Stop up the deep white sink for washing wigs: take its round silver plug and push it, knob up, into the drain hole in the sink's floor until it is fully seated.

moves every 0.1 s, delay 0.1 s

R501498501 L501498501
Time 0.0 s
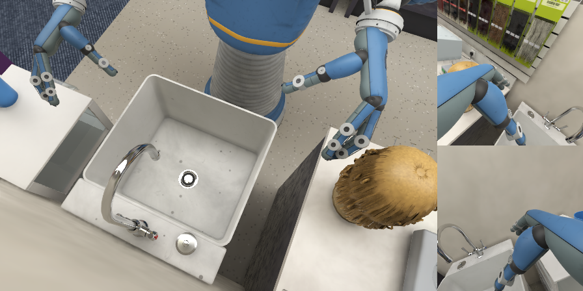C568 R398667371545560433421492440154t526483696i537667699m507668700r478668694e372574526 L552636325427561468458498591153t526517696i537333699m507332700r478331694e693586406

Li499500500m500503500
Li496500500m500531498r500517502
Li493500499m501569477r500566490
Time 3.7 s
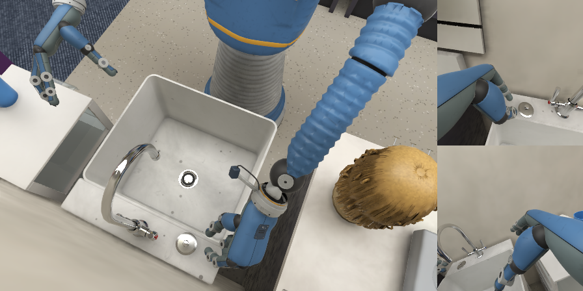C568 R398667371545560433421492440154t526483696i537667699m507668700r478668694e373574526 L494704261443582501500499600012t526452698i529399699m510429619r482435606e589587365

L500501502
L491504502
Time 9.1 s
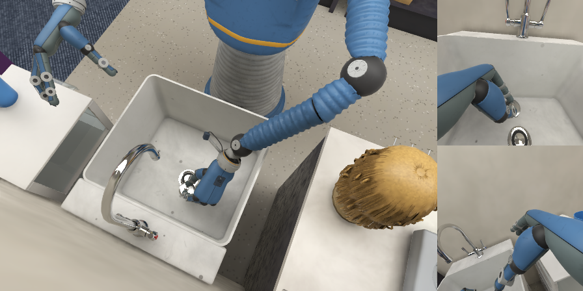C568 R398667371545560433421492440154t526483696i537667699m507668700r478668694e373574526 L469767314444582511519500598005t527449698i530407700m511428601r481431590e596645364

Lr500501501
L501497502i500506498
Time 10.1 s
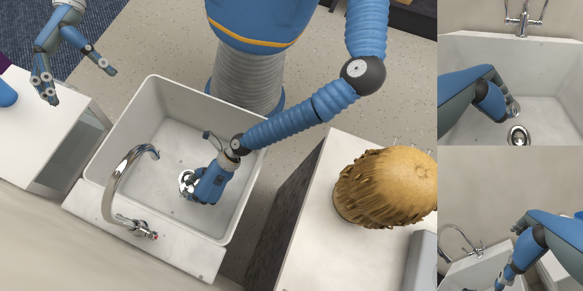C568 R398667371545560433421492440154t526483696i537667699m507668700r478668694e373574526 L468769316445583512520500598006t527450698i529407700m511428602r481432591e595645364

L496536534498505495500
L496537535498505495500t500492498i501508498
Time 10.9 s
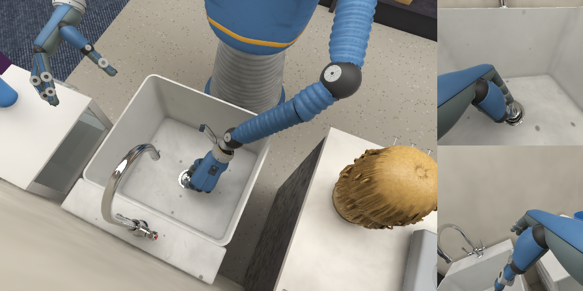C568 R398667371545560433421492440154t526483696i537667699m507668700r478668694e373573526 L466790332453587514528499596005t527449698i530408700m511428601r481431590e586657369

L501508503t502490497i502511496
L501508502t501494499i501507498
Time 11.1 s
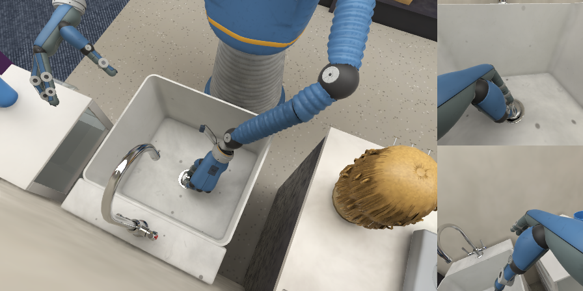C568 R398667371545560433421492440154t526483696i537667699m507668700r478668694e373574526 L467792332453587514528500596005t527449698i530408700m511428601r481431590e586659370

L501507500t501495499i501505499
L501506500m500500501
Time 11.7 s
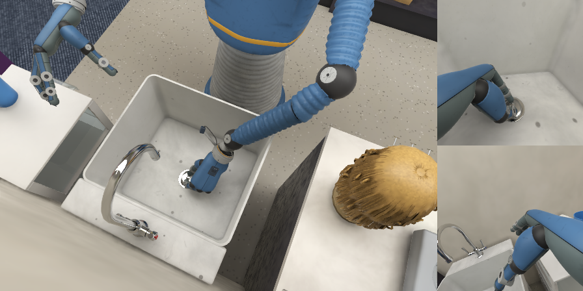C568 R398667371545560433421492440154t526483696i537667699m507668700r478668694e373574526 L466794333453587514528499596006t528450698i530408700m511428602r481432591e585661371

Lt500488497i501511497
Lt499486497i501512497
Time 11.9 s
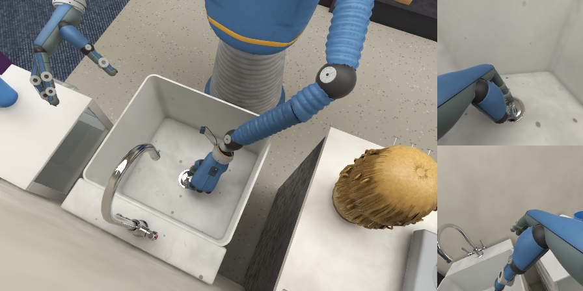C568 R398667371545560433421492440154t526483696i537667699m507668700r478668694e373574525 L467794332453587515528499596006t528450698i530408700m511428602r481431591e585661371

L501506502
Li502511496
L501504502
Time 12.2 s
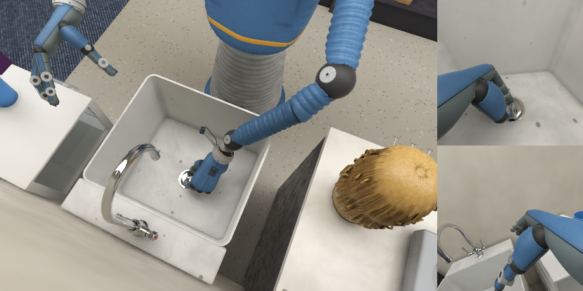C568 R398667371545560433421492440154t526483696i537667699m507668700r478668694e373574525 L466794332453587515528499596006t528450698i530409700m511428601r481431590e585661371

L501500502
L501498502
hold
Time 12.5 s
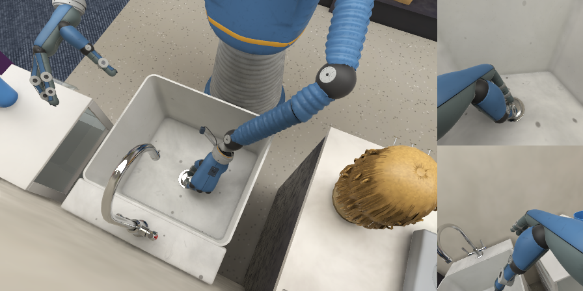C568 R398667371545560433421492440154t526483696i537667699m507668700r478668694e373574525 L467794333453587515528498596005t528450698i530408700m511428601r481431590e585661371

Lt500493498i501506498
Lt501501500i500501500
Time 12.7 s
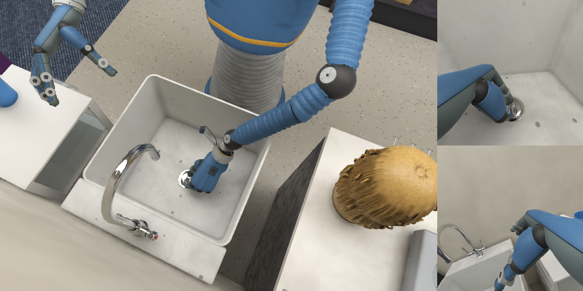C568 R398667371545560433421492440154t526483696i537667699m507668700r478668694e373574525 L466794333454587514528499596005t527449698i530408700m511428601r481431590e585660371

Lt501502500i500499500
Lt501503500i500498500
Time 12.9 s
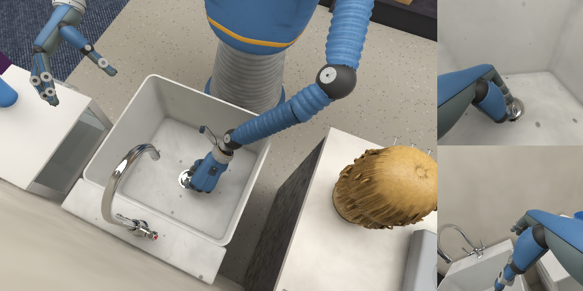C568 R398667371545560433421492440154t526483696i537667699m507668700r478668694e373574526 L466794333453587514528499596007t528450698i530407700m511428601r481431590e585661371

Lt500504500i499497500
Lt500505500i499492500m500500503r500502504
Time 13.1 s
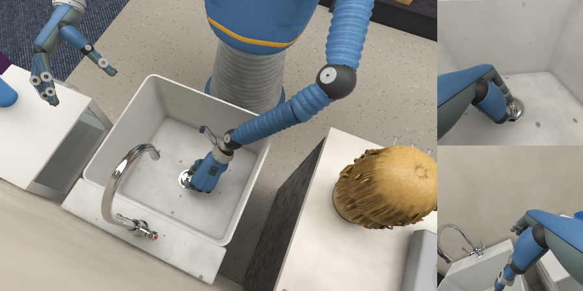C568 R398667371545560433421492440154t526483696i537667699m507668700r478668694e373574526 L466794333453587514528500596009t528452698i530406700m511428601r481431590e585661371

Lt499505500m500505507r500502508
Lt498504500i499495500m500501508r500502508
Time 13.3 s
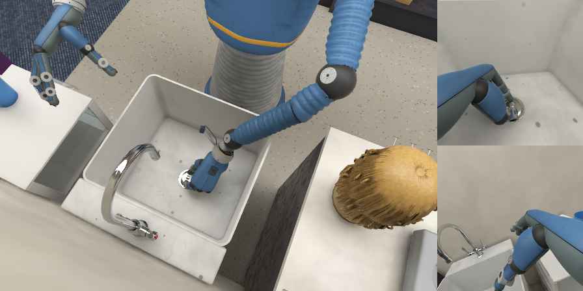C568 R398667371545560433421492440154t526483696i537667699m507668700r478668694e373574526 L466794333453587514528500596014t528455698i529401700m511428603r481432593e586661371

Lm500500512r500501509
Lt498501500m500499509r500502508
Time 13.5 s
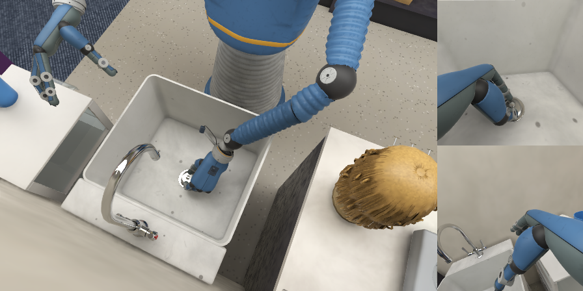C568 R398667371545560433421492440154t526483696i537667699m507668700r478668694e373574526 L466794333453587514528500596016t528456698i529398700m511430609r482433598e586661371

L501495501t498503501i500498500m500500508r500502506
L502490501r500501503
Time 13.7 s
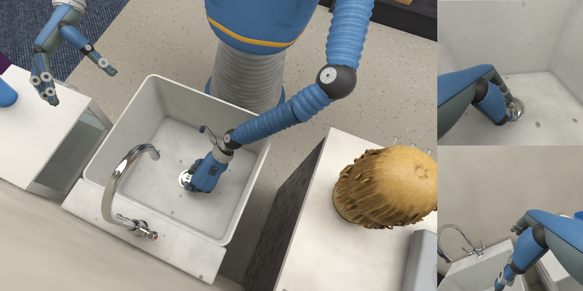C568 R398667371545560433421492440154t526483696i537667699m507668700r478668694e373574526 L466794333453587514528500596016t527457698i528398700m511430616r482435604e586661371

L502479500t498503500
L502467499t500497500r500500501
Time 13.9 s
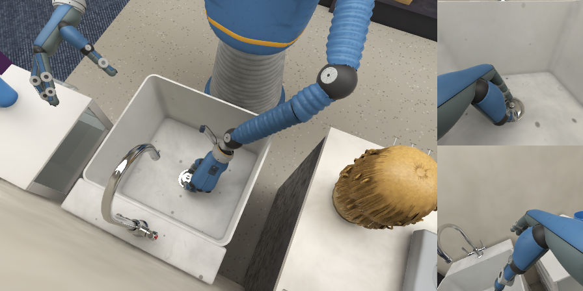C568 R398667371545560433421492440154t526483696i537667699m507668700r478668694e373574526 L467793333453587514528500596020t526459699i529396700m511430619r482435606e586660371

L504453498500501501500t501495500
L506442499501501501500e514456483
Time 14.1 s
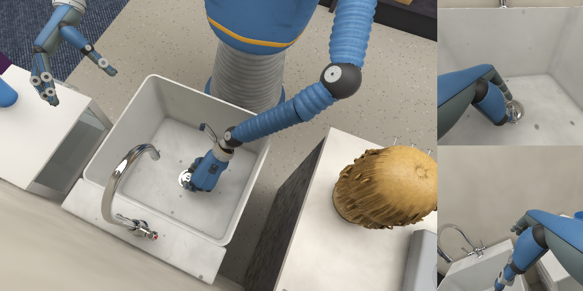C568 R398667371545560433421492440154t526483696i537667699m507668700r478668694e373574526 L467788333453587513527500596019t526458698i529396700m511430619r482435606e587657369

L509433499502501502500e519451482
L511429498502501503500
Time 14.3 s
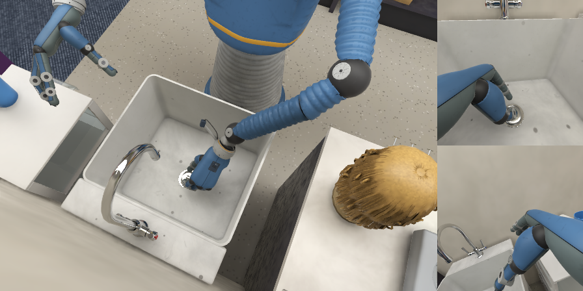C568 R398667371545560433421492439154t526483696i537667699m507668700r478668694e373574526 L467779332452587513527501596016t526455698i529396700m511430619r482435607e590651366

L512427498502501503500
L513427498502502504500
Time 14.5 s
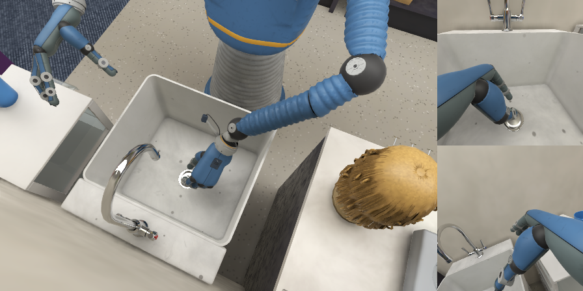C568 R398667371545560433421492439154t526483696i537667699m507668700r478668694e373574526 L469768332451586513527501596015t526454698i529396700m511430619r482435607e594643364

L513427498503502504500
L513427498e525445494
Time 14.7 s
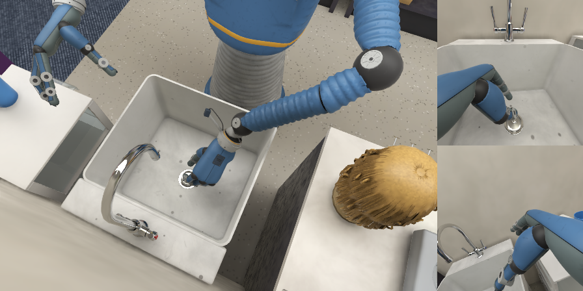C568 R398667371545560433421492439154t526483696i537667699m507668700r478668694e373574526 L471756332449585513527501596015t526454698i529396700m511430619r482435607e599634361

L512427498503501503500e523447496
L512426499503501503500e523445499
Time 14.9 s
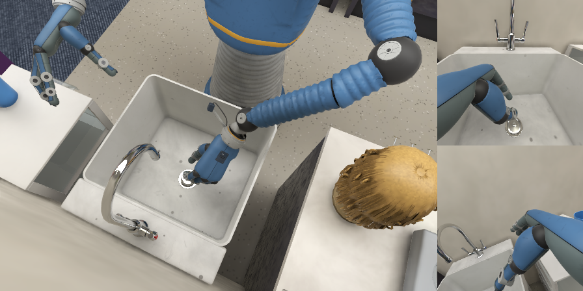C568 R398667371545560434421492439154t526483696i537667699m507668700r478668694e373574526 L473745331447584514527501596015t526454698i529396700m511430619r482435607e604626360

L512427498502501504500e521445501
L513427499502501504500e519446503
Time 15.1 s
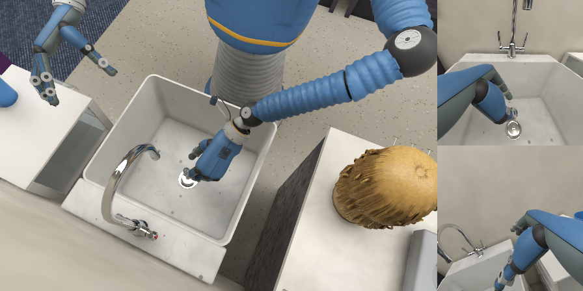C568 R398667371545560434421492439154t526483696i537667699m507668700r478668694e372574526 L474734331446583515527501596015t526454698i529396700m511430619r482435607e608618360

L512431499502501504500e518449505
L510439498e514454506
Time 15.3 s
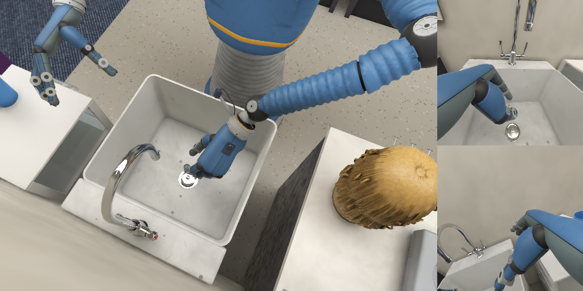C568 R398667371545560433421492439154t526483696i537667699m507668700r478668694e373574526 L476722331444581515527501596015t526454698i529396700m511430619r482435607e613610360

L508456499502501502500
hold
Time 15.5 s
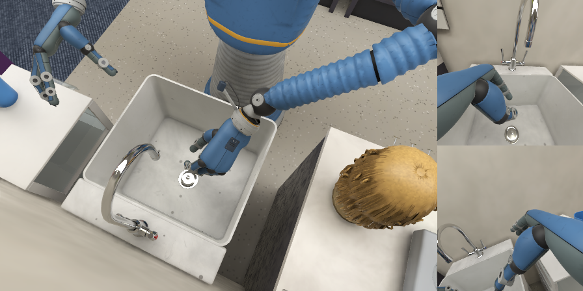C568 R398667371545560434421492439154t526483696i537667699m507668700r478668694e372574526 L477713331442580516527501596015t526454698i529396700m511430619r482435607e617602361

hold
L502495500
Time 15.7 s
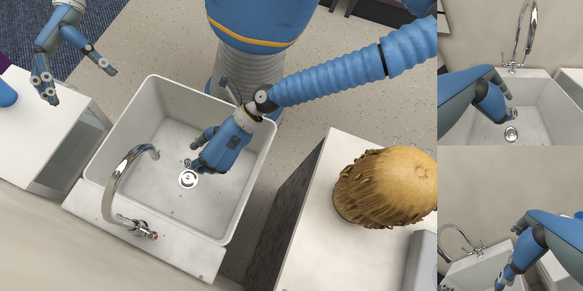C568 R398667371545560433421492440154t526483696i537667699m507668700r478668694e372574526 L478709330442580516527500596015t526454698i529396700m511430619r482435607e618598362

hold
hold
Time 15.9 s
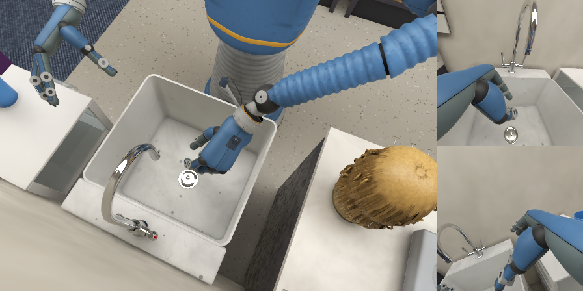C568 R398667371545560433421492440154t526483696i537667699m507668700r478668694e372574526 L478709330442580517528500596015t526454698i529396700m511430619r482435607e618597362

hold
hold
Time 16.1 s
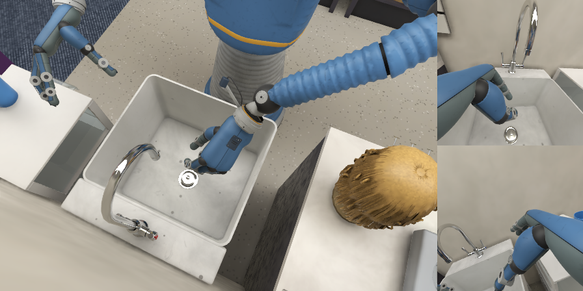C568 R398667371545560433421492440154t526483696i537667699m507668700r478668694e372574526 L478709330442580517528500596015t526454698i529396700m511430619r482435607e619597362

hold
hold
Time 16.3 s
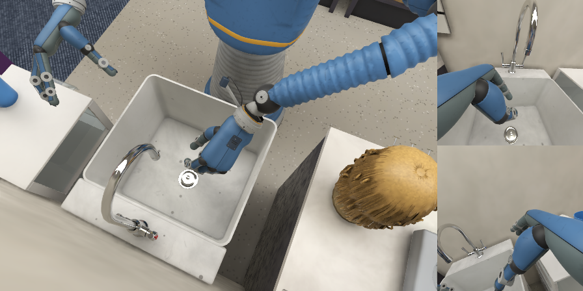C568 R398667371545560433421492440154t526483696i537667699m507668700r478668694e372574526 L478709330442580517528500596015t526454698i529396700m511430619r482435607e619597362

hold
hold
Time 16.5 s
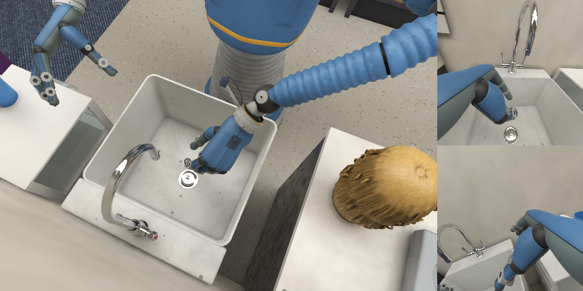C568 R398667371545560433421492440154t526483696i537667699m507668700r478668694e372574526 L478709330442580517528500596015t526454698i529396700m511430619r482435607e619597362

hold
hold
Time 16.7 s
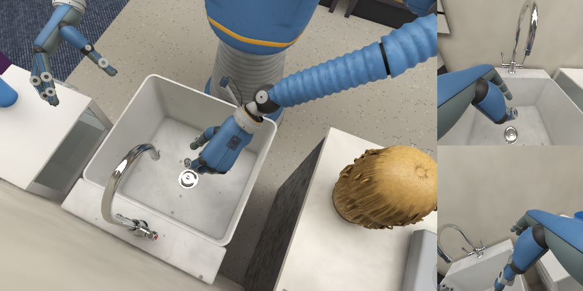C568 R398667371545560433421492440154t526483696i537667699m507668700r478668694e372574526 L478709330442580517528500596015t526454698i529396700m511430619r482435607e619597362

done
